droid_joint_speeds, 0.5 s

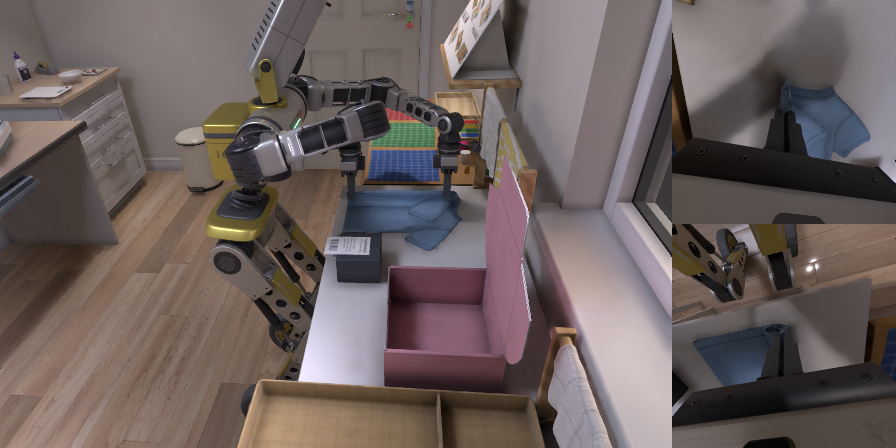R joints 101 -20 -110 98 -80 69 -68, 230 131 48, 0 -6 -100, -3 100 -6, 4. L joints 80 34 -88 78 91 -76 44, 524 142 48, 1 -22 -98, 2 -98 22, 4. Torso joints 333. Base. Camera 442 -1194 810, -17 82 -55, 99 16 -6

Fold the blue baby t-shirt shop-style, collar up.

[-0.30, -0.03, 0.02, -0.15, -0.27, 0.07, 0.00, 0.98, -0.07, 0.06, -0.04, -0.06, 0.00, 0.07, -0.13, 0.98, 0.005, 0.000, 0.000, 0.000]
